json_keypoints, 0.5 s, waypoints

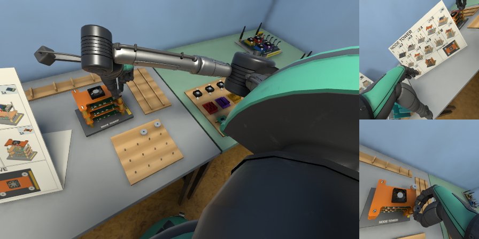R 491 -225 121, 2 -1 -100, 76 -65 2, 14, tips 15 32 124, 23 62 125, 6 61 125, -10 43 56, -22 42 51. L 383 372 213, 0 0 -100, -88 48 0, 96, tips 15 12 123, 21 -106 124, 4 -106 125, -13 -107 122, -28 -104 102. Base. Head -46 46. Camera 112 -57 483, 38 -50 -78, -71 -70 9
{"right": {"points": [488.5, -223.5, 240.8, 477.6, -213.7, 120.5, 503.8, -235.9, 121.2], "thumb": [14.5, 32.2, 123.6], "index": [23.4, 61.9, 124.6], "middle": [5.8, 61.1, 124.9], "ring": [-10.1, 43.2, 55.8], "little": [-21.7, 41.5, 50.5]}, "left": {"points": [383.7, 371.7, 333.0, 332.3, 399.5, 213.2, 434.3, 344.3, 212.8], "thumb": [15.1, 12.0, 123.1], "index": [21.1, -105.7, 124.2], "middle": [4.0, -106.2, 125.3], "ring": [-12.5, -106.9, 121.5], "little": [-28.1, -104.4, 102.2]}, "base": [0.0, 0.0, 0.000], "head": [-0.799, 0.804]}

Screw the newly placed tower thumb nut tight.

{"right": {"points": [488.1, -223.8, 242.0, 476.2, -218.2, 121.7, 504.3, -232.5, 122.4], "thumb": [14.8, 33.0, 123.5], "index": [23.3, 62.1, 124.7], "ring": [-10.2, 43.5, 55.6], "little": [-21.0, 40.7, 51.2]}, "left": {"points": [383.3, 371.8, 332.8, 332.3, 399.4, 212.8, 434.4, 344.4, 212.8]}, "head": [-0.796, 0.803]}
